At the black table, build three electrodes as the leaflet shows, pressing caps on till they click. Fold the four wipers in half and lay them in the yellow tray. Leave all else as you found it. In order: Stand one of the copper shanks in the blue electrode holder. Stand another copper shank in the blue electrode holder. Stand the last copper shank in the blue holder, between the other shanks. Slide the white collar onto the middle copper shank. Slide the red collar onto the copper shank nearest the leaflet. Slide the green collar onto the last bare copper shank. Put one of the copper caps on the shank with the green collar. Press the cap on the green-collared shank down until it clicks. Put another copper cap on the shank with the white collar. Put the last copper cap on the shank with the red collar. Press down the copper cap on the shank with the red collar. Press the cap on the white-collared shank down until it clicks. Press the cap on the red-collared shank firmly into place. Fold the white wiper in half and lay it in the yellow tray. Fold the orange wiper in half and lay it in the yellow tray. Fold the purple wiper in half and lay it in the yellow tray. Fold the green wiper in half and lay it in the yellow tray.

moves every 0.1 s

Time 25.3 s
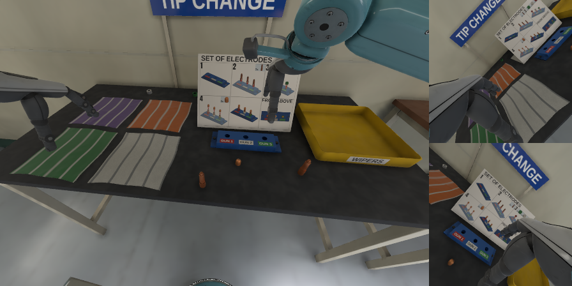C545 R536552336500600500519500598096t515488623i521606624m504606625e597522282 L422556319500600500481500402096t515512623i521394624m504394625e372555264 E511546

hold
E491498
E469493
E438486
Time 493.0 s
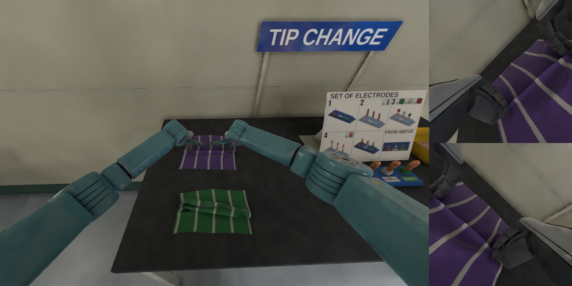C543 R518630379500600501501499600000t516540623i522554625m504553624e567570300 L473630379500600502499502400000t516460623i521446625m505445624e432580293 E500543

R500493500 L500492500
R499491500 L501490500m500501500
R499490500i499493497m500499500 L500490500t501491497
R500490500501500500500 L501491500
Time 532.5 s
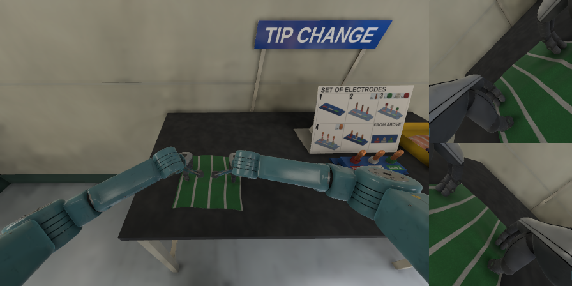C543 R520630345500600501503499600030t514521625i521566626m504567625e588574294 L475630347501600501497501400032t514479625i521432625m504432626e413589281 E500543

Rt501501500i500494500m500495500 Lt501491499i500503500m500502499
Rt502511497i500494498m500498499 Lt503473492i500513496m501507497
Rt503527492i499484495m500494497 Lt505459483i499521491m501512495
Rt505542484i499476490m500488495 Lt506457481i499523490m501514495
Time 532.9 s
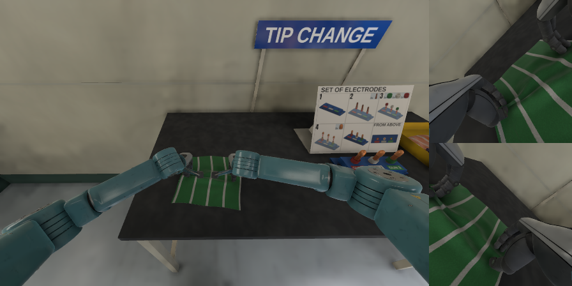C543 R520630345500600501503499600010t515533623i521554623m504560624e588574293 L475631347500600501497501400000t516458620i520444622m505442622e413589281 E500543

Rt506543481i499478490m500488495 L500503501501500500500t504475487m500510496
Rt504528486 Li500517493m500508497
Rt503522490i497487494m500496499 Lt504477489i500516494m500507498
Rt503515494i499489496m500497500 Lt503481492i500515495
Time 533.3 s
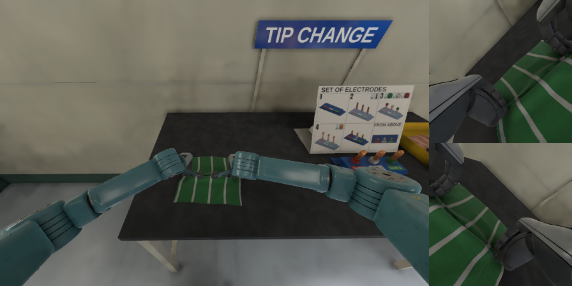C543 R520631345500600502503498600000t513541621i519554623m504555622e588574293 L475631347501600502497502400000t515458620i519444623m504444623e413589280 E500543

Rt503509498i500493498m500498501 Lt502485494i501512496m500505499
Rt503505499i502495499m501499501 Lt502491498i502508498m500503500
Rt502502500i501497500m500500501 Lt501495499i501505499m500501500
Rt502501501 Lt500498501i500503500m500500501
Rt501501501i500498500m500501501 L501503500
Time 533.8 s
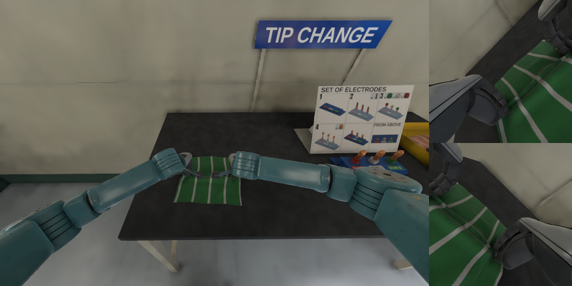C543 R521630345500600502504498600000t515539622i521553624m504555624e588574293 L475630347500600503497503400000t516459622i521445624m504445624e413589280 E500543

Rt501506499i499496499m500499500 Lt500495499i500504499m500502500
R499503500t502508498i499494498m500498500 L501503500t500493498i500505499
R499502500i499493498m500497499 L501502500i500506498m500503499
R499500500 L501500500
R499498500t502508497 L501497500t500492497
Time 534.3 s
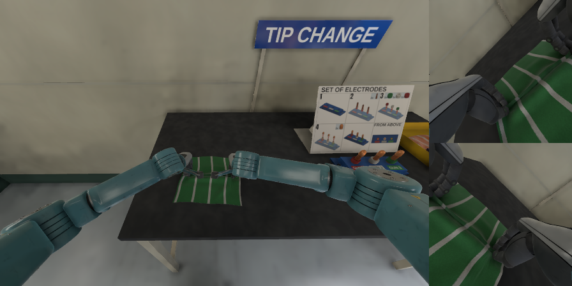C543 R520630345500600501503499600000t514539623i520553625m504554624e588574293 L475630347500600502497502400000t516459623i521445624m504446624e413589280 E500543

R500495500t502509497i500492497m500497499 L501494500
R500492500 L501492500
R500490500 L501491500
R499490500 L501490500
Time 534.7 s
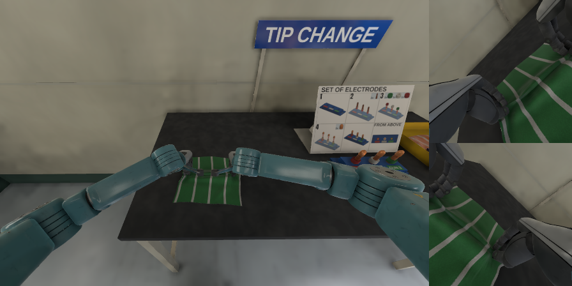C543 R520627345500600502503498600000t514539623i521553625m504553624e588573293 L475627346500600502497502400000t516459623i521445624m504446624e413588281 E500543

R499490500501500500500 L501490500
R499490500 L501490500501500500500
R500491500 L500491500
R500495500 L499495500
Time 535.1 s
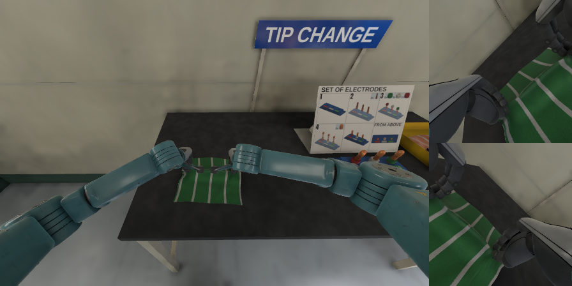C543 R520623345500600502503498600000t514539623i521553625m504553624e589571294 L476623347500600503497503400000t516459623i521445624m504446624e413587282 E500543

hold
L500500500
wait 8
R500501500499500500500t502504499i500498499m500503501 L500501500499500500500t500498499i500501500m500497501
Rt501490501i500512501m500514502 Lt499512501i500489501m500486502
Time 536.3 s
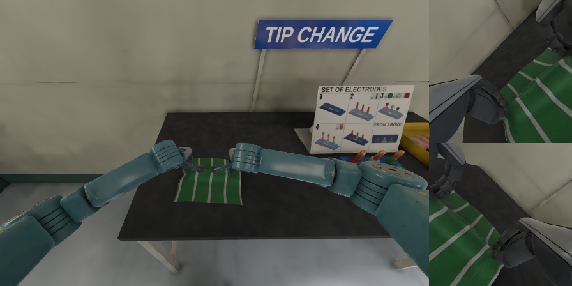C543 R520623345500600502503498600000t515539623i521553625m504555625e589571294 L476623346500600502497502400000t516459623i521444625m504445624e413587282 E500543

R500501500t501478501i500522500m500522501 L500501500t499524502i500478501m500480501
Rt500475501i500524500 Lt499526502i500478501
R500501499i500517500m500514500 L500501499m500486500
Rt500492500 Lt500508500i500494500
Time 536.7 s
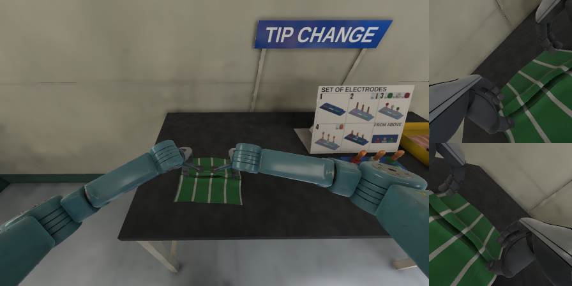C543 R520623345500600502503498600047t515516624i521578625m504577625e588571294 L476623346500600502497502400046t515484625i521422626m504424625e413587282 E500543

R501500499 L499500499
R501500498 L499500498
R501500498
R501501498 L499501498
